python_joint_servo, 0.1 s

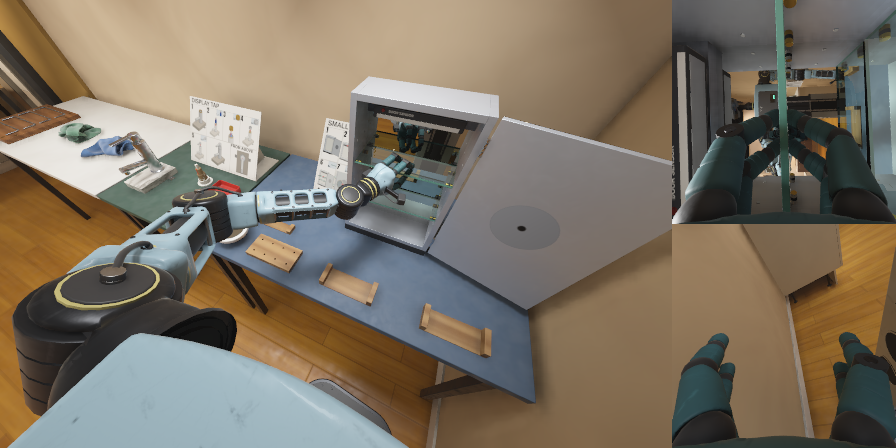R joints -9 5 -34 33 18 -87 -51, -75 -238 616, -89 -22 -40, -1 89 -46, 112, tips 19 -66 131, 19 66 131, -19 66 131, -19 -66 131. L joints 55 45 -73 94 139 29 -76, 682 141 1105, 95 -33 2, 3 5 -100, 0, tips 19 8 129, 19 -7 131, -19 -5 130, -19 10 128. Torso joints 782. Base. Camera 120 40 1479, 56 33 -76, 50 -87 0
right.servo_j([-0.165, 0.092, -0.596, 0.580, 0.321, -1.519, -0.893])
right.gripper.move(0.112)
right.move_thumb(0.019, -0.066, 0.131)
right.move_index(0.019, 0.066, 0.131)
right.move_middle(-0.019, 0.066, 0.131)
right.move_ring(-0.019, -0.066, 0.131)
left.servo_j([0.952, 0.792, -1.276, 1.644, 2.434, 0.505, -1.327])
left.gripper.move(0.000)
left.move_thumb(0.019, 0.008, 0.129)
left.move_index(0.019, -0.007, 0.131)
left.move_middle(-0.019, -0.005, 0.130)
left.move_ring(-0.019, 0.010, 0.128)
torso.move(0.782)
base.move(0.000, 0.000, 0.000)

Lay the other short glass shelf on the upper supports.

right.servo_j([-0.166, 0.093, -0.596, 0.581, 0.321, -1.520, -0.893])
left.servo_j([0.942, 0.791, -1.271, 1.642, 2.411, 0.501, -1.314])
left.move_thumb(0.019, -0.015, 0.117)
left.move_index(0.019, 0.035, 0.088)
left.move_middle(-0.019, 0.033, 0.094)
left.move_ring(-0.019, -0.017, 0.113)
